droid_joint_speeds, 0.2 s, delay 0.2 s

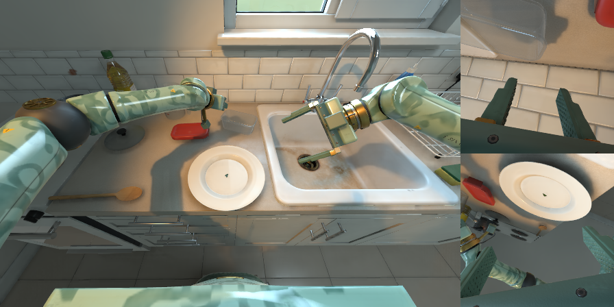R joints 73 67 -64 112 143 -70 -70, 440 -179 1098, 5 81 -59, -82 -30 -48, 110. L joints 92 19 -96 72 60 -47 67, 710 44 1041, 74 -29 -60, 36 93 -1, 51. Torso joints 357. Camera 137 0 1390, 65 0 -76, -1 -100 0

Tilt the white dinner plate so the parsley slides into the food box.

[-0.91, -0.15, 0.52, -0.12, 0.27, 0.27, -2.16, 0.00, -0.01, 0.01, 0.01, 0.03, -0.07, -0.01, 0.04, 0.54, 0.000]
